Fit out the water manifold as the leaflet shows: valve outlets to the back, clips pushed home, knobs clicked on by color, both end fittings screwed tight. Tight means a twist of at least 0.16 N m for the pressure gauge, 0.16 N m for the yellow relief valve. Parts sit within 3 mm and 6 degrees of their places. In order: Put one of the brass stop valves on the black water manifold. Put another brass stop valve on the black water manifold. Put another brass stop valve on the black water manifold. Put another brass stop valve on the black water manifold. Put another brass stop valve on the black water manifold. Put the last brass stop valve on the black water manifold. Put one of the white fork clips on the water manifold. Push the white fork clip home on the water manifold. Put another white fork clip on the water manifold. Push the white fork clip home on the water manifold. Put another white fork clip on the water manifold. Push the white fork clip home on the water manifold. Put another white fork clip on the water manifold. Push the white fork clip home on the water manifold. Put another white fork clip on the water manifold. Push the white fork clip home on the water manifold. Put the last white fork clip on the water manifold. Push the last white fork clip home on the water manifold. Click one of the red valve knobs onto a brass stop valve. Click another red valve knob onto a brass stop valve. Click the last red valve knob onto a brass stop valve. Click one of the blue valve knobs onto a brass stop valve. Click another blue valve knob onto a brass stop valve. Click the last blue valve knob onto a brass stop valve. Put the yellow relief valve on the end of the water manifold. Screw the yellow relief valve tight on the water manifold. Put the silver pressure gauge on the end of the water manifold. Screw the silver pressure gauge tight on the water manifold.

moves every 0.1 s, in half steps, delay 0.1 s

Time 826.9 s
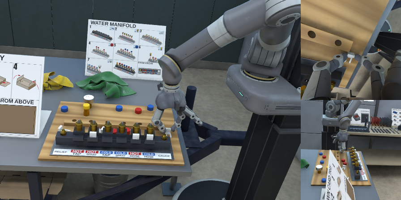C530 R533669493508600503593491535020t500477676i530625657m500520679r470625657e585533446

R500498500t500508497i500493506m500487495r500493506
R500484500t500509497i500492506m500487495r500492506
R499464498500496500500i500492506m500487495r500492506
R488434492500480500500t500509497i500492506r500492506
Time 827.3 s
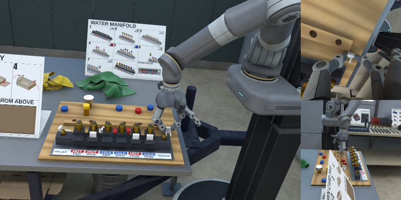C530 R533667492508600503593491535018t500478676i530616664m500519677r470616664e586532447

R475408482500460500500i500492505m500486495r500492505
R458394467499434498500t500509497i500492505r500492505
R442394457499412498500i500492505r500492505
R436418452500402500500i500492505r500492505
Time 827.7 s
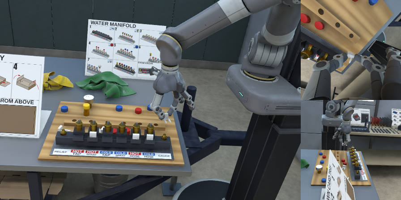C530 R527646487506600505573492568017t500478676i530606671m500519677r470606671e595520454

R434448450500398500500r500492504
R434474450500396500500
R434492450499398498500
R436500452499400498500r500497501
